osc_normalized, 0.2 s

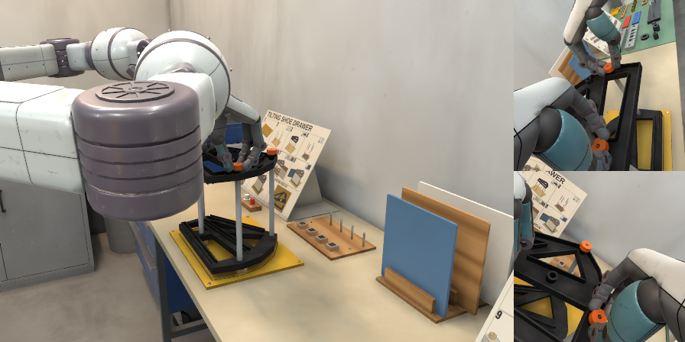R 679 -107 275, -1 1 -100, 100 9 -1, 14, tips 20 41 152, 34 76 154, 9 75 154. L 645 76 275, 0 1 -100, -59 81 0, 13, tips 23 -42 152, 34 -75 153, 8 -76 153. Base. Camera 330 -981 547, 40 87 -30, 91 -42 -1

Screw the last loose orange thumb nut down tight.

[0.002, 0.009, 0.001, -0.007, 0.006, -0.423, 1.00, 0.000, 0.000, 0.000, 0.000, 0.000, 0.000, 0.000, 0.000, 0.000, 0.001, -0.004, 0.000, 0.001, 0.002, -0.424, 0.99, 0.000, 0.006, 0.006, 0.000, 0.000, 0.000, 0.000, 0.000, 0.000, 0.000, 0.000, 0.000]
